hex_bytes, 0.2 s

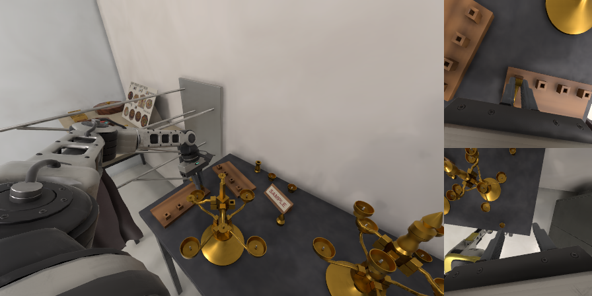R 418 188 -71, 7 98 19, 93 0 -38, 59. L -90 509 506, 21 96 -19, -67 0 -74, 13. Base. Head 42 33. Camera 557, 0 54 84, 100 0 0

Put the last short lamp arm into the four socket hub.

800800800800800800773800800800800800800FFF800800800800800
